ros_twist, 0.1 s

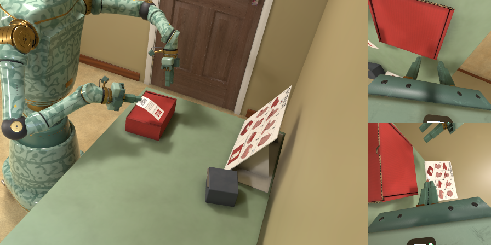R 511 -61 932, 79 58 -20, 20 5 98, 0. L 577 153 921, 18 -20 -96, -1 98 -21, 42. Base. Camera 959 -1319 1830, -15 79 -59, 94 29 15

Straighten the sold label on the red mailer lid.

right_twist: {linear: {x: -0.072, y: 0.217, z: -0.002}, angular: {x: 0.00, y: 0.03, z: -0.01}}
right_gripper: {position: 0.000}
left_twist: {linear: {x: 0.000, y: 0.000, z: 0.000}, angular: {x: 0.00, y: 0.00, z: 0.00}}
left_gripper: {position: 0.042}
cmd_vel: {linear: {x: 0.000, y: 0.000}, angular: {z: 0.00}}
